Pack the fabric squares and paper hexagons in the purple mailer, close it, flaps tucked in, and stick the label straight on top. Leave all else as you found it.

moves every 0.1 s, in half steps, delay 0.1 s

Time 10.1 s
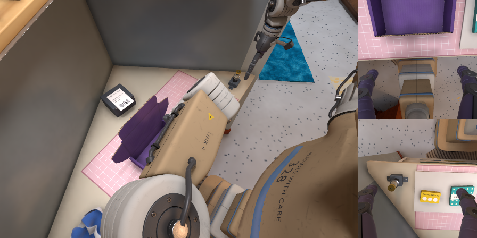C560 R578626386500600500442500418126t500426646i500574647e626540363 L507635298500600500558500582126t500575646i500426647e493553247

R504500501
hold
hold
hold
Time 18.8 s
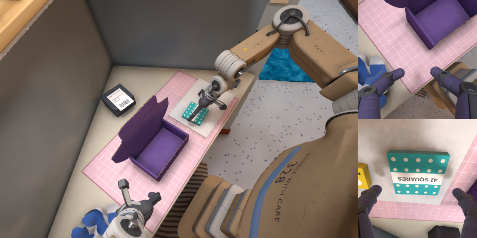C560 R520668362471594518448500414118t500433646i500567647e583578373 L471641262493592538594492534042t500530646i500471646e461560186

Re501516499 Le507516496
Re501516499 Le507518496
Re501518499 Le508522494
Re501516499 Le507520496
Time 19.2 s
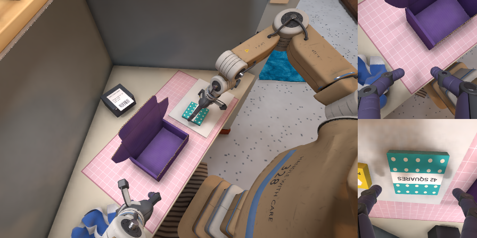C560 R520668362470594518448500414118t500433646i500567647e584580373 L471641262493592538594492534042t500530646i500471646e462563185

Re501518499 Le507522496
Re500516497 Le506520497
Re500518497 Le506520497
R501498499e499514499 L501498499e506514500
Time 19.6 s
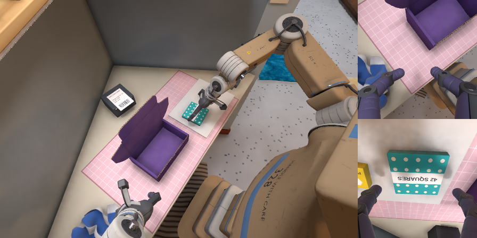C560 R521668362471594518448500414118t500433646i500567647e585584373 L471641262493592538594492535042t500530646i500471646e464567183

Re499512499 L501500499e503512500
hold
hold
hold
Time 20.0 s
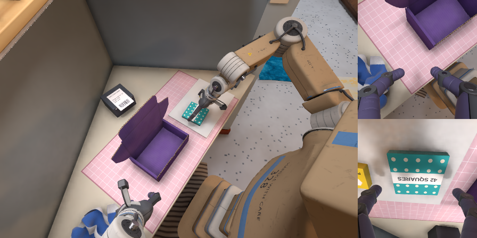C560 R521668362471594518448500414118t500433646i500567647e585586373 L471641262493592538594492534042t500530646i500471646e465569183

hold
hold
R503518500
R504538501
R503544500500502500500
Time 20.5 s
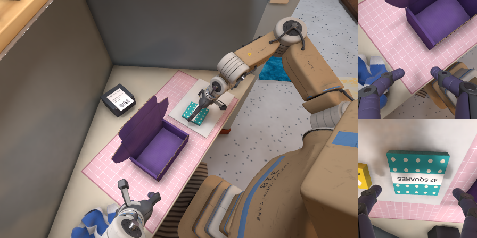C560 R521669362471594518448500414118t500433646i500567647e585587373 L471641262493592538594492534042t500530646i500471646e465569183

R504536499
R503520497
hold
hold
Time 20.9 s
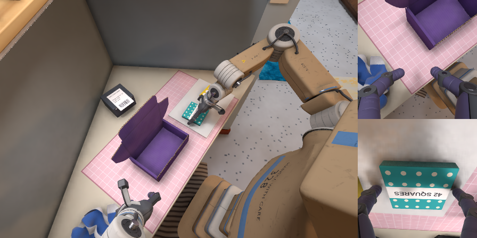C560 R521677362471594518448500415118t500433646i500567647e584591374 L471641262493592538594492534042t500530646i500471646e465569183

Rt500507500i500494500
Rt500513500i500488500
Ri500488500
Rt500508500i500489500
Rt500499500i500499500
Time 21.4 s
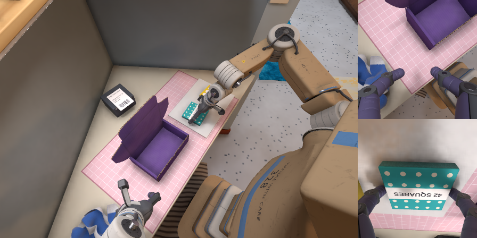C560 R521677362471594518448500415098t500443646i500558647e584591374 L471641262493592538594492534042t500530646i500471646e465569183

R501498499t500499501i500491501
Rt500507502i500481501
Rt500513502i500475500
Rt500514501i500478500
Rt500518499i500475498
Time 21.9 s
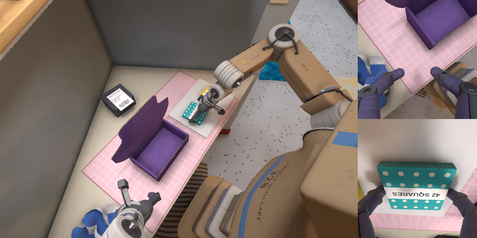C560 R521677362471594518448500415093t500443647i500553647e584591374 L471641262493592538594492534042t500530646i500471646e465569183

Rt500518499i500475498
Ri500474498
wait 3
R499474499
R494448497t500512501i500478499
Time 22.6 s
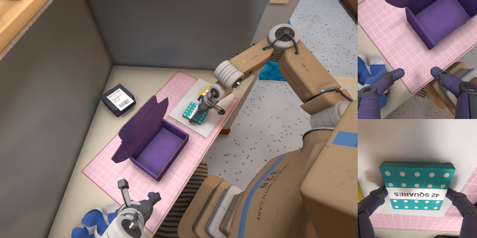C560 R521677362471594518448500415088t500446646i500551647e584592374 L471641262493592538594492534042t500530646i500471646e465569183

R476428487t500511500i500479499
R460422478t500510500i500481499e465442468
R446428463t500510500i500483499e447436454
R442442448t500509501i500484500e439440442
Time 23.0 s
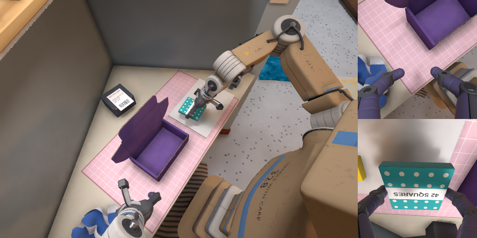C560 R515663359471594518448500415088t500445646i500550647e581583371 L471641262493592538594493534042t500530646i500471646e465569183

R439466431500502500500t500509501i500486500e428458434
R437486418500504500500t500508501i500487500e419482431
R437496413500504500500i500488500e419496428
R436498408500504500500t500511501
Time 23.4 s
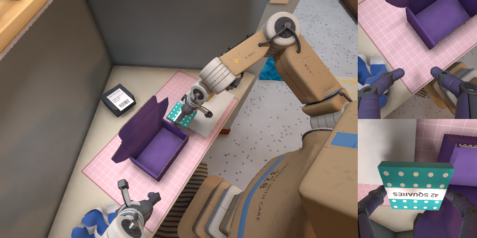C560 R501657344472594519446501416090t500444646i500550647e567574358 L471641262493592538594493534042t500530646i500471646e465570183

R437498410501504501500i500487500
R437498410500504503500i500486500
R439498411499504501500t500512500i500483499
R442498417t500513500i500481499
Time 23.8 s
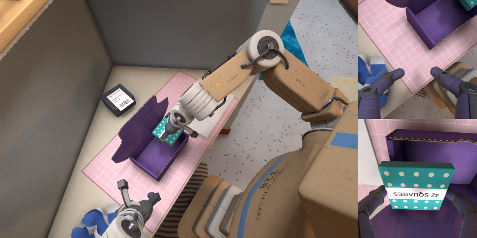C560 R487657325473594520443501418090t500444647i500551647e552575340 L471641262493592538594493535042t500530646i500471646e465570183

R464498445500502503500t500514500
Rt500513500
Rt500512500
Rt500511501i500482500
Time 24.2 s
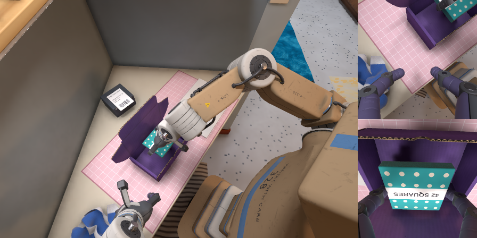C560 R481657316473594520442501419089t500445646i500551647e545577327 L471641262493592538594492534042t500530646i500471646e465569183

hold
Rt500510501i500483500
Ri500484500
R504498504t500511500
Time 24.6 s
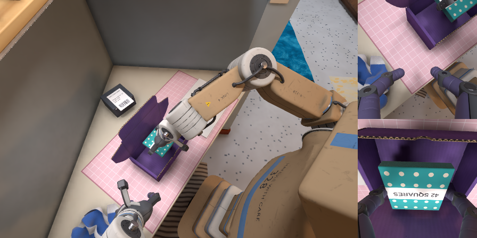C560 R481657316472594520442500418089t500445647i500550647e545577328 L471641262493592538594492534042t500530646i500471646e465570183

hold
hold
hold
R506528500
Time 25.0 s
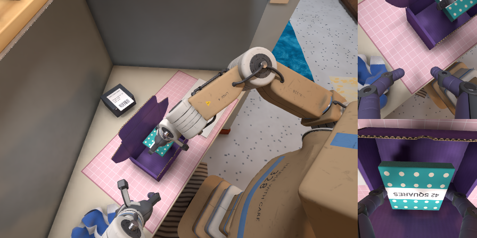C560 R481658317472594520442500418089t500445646i500551647e545577328 L471641262493592538594492534042t500530646i500471646e465570183

R507560501e489532503
R506576500
R504574501
R504560499
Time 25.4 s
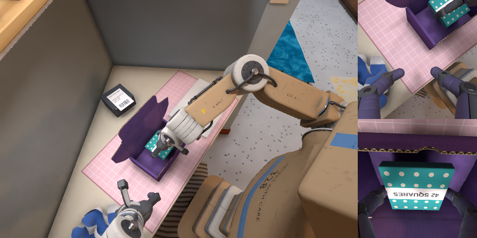C560 R481670317472594520442500418089t500445646i500551647e543583329 L471641262493592538594492534042t500530646i500471646e465570183

R504542499t500509501i500487500
R503522500t500503500i500496500
R504506501500500500500t500499500i500501500
Rt500497500i500503500
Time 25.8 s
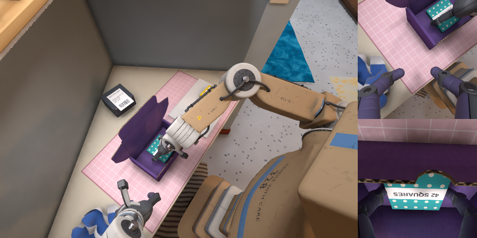C560 R481678316472594520442500418091t500444646i500552647e542589329 L471641262493592538594492534042t500530646i500471646e465570183

Rt500495500i500505500
Rt500490500i500512500
Ri500513500
Rt500497500i500508500
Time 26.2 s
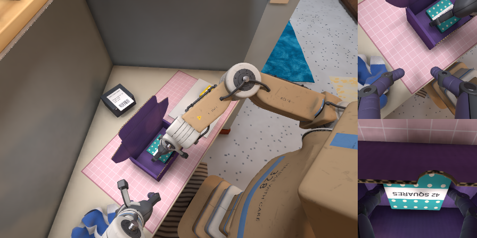C560 R481678317472594520442500418108t500436646i500560647e542589329 L471641262493592538594492534042t500530646i500471646e465570183

Ri500502500
Ri500499500
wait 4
R506446500
R510396504
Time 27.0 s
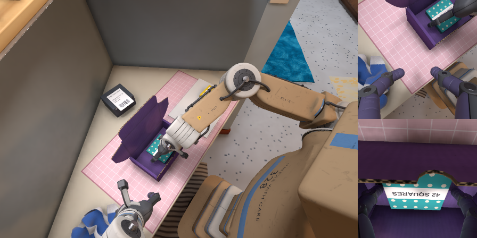C560 R481678317472594520442500418113t500435646i500564647e542589329 L471641262493592538594492534042t500530646i500471646e465570183

R520384514e528424511
R531408528t500501500e537426520
R551442556t500504501i500494501e550442549
R570476583t500502500i500498500e560468579
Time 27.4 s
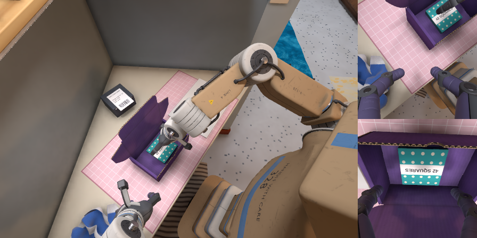C560 R485658319472594520442500418112t500435646i500564647e548575332 L471641262493592538594492534042t500530646i500471646e465569183

R580492599t500505501i500491501
R581498603t500499499i500501499
R582502601t500504501i500493501
R581502600t500498499i500504499
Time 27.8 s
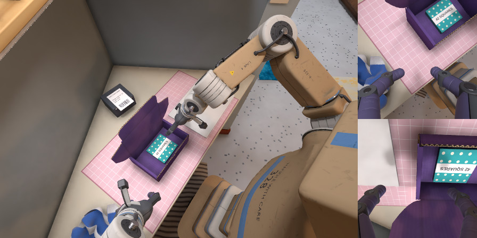C560 R499655338472594520442500418102t500439647i500558648e562570350 L471641262493592538594492534042t500530646i500471646e465570183

R578506597e587508566
R577514599501504499500e587512558
R575520600501506499500
R575526600500506500500
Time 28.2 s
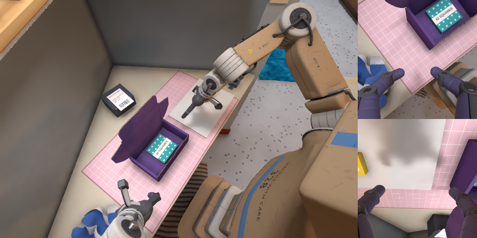C560 R516657359472594520442500419107t500438646i500561647e581572366 L471641262493592539594492534042t500530646i500471646e465570182

R574530601500508500500
R574532599500508500500
R573532597501508499500
R568530593501508499500
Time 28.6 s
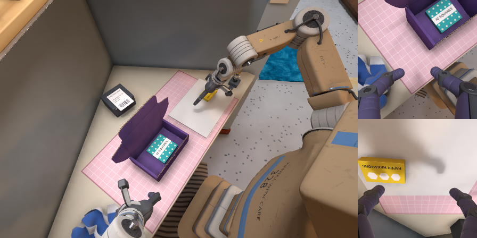C560 R531664381473594521438499422108t500438646i500562647e600580375 L471641262493592538594492534042t500530646i500471646e465570183

R543516556
R517504520
hold
hold
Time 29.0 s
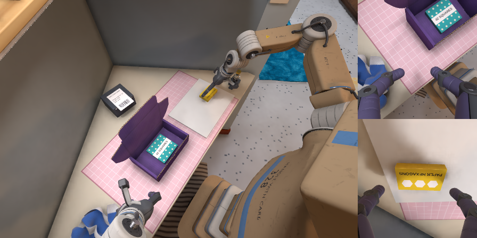C560 R540669394474594522435500424108t500438646i500562647e610586377 L471641262493592538594493534042t500530646i500471646e465570183

hold
hold
R500494494
hold
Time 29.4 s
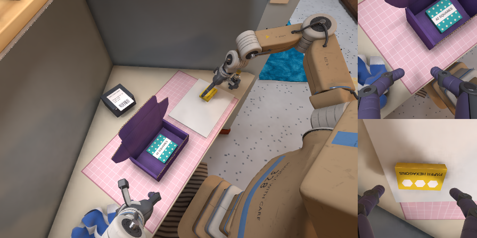C560 R540668394474594522435500424108t500438646i500562647e609586377 L471641262493592538594493534042t500530646i500471646e465570183

R499496496
hold
hold
hold
R501516496
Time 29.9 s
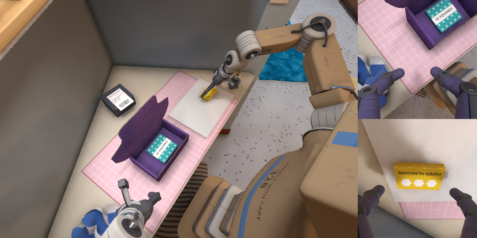C560 R540668393474594522435500424108t500438646i500562647e609585377 L471641262493592538594493534042t500530646i500471646e465570183

R501534496e496528507
R501538496e494538509
R501534499
R501518499
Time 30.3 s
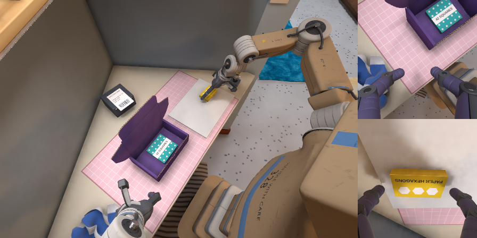C560 R540674393474594522435500424108t500438646i500562647e608590378 L471641262493592538594493534042t500530646i500471646e465570183

hold
hold
Rt500508500i500494500
R500498497t500514500i500488500
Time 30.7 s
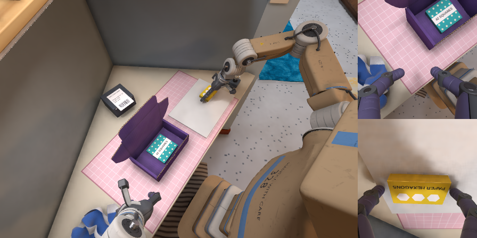C560 R540677393474594522435500424108t500438646i500562647e608592379 L471641262493592538594493534042t500530646i500471646e465570183

Ri500488500
Ri500488500
Rt500497500i500499500
Rt500498501i500490501
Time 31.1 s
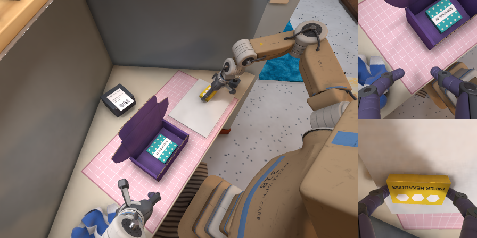C560 R540677393474594522435500424087t500449646i500552646e608592379 L471641262493592538594493534042t500530646i500471646e465570183

Rt500506501i500482500
Rt500513501i500476499
Rt500515501i500480499
Rt500521499i500476497
R501498499
hold
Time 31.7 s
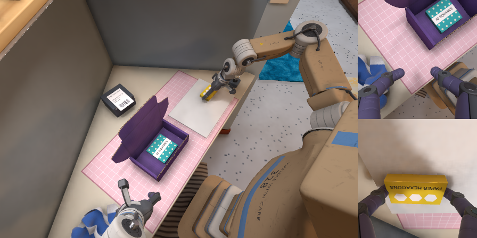C560 R540677393474594522435500424083t500448647i500548647e608592379 L471641262493592538594493534042t500530646i500471646e465570183

Rt500517499i500475497
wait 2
R499474493
R490452484
R469448458
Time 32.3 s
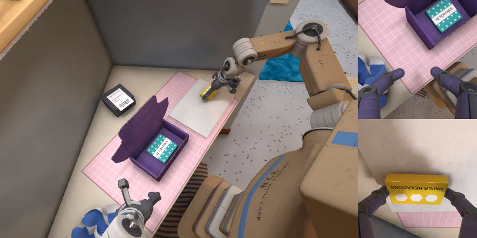C560 R539674392474594522435500424083t500448646i500548647e608591379 L471641262493592538594493534042t500530646i500471646e465570183

R447456431
R435460418e418464481
R433460414e412462472
R433460411e411464465
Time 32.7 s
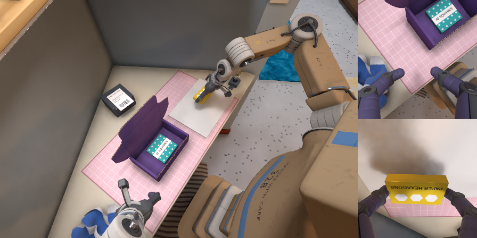C560 R528665379474594523435500424083t500448646i500548647e598585376 L471641262493592538594493534042t500530646i500471646e465570183

R432460410e411464457
R432466410e412458447
R432472410500498500500e415462438
R433480408500496500500e418478438
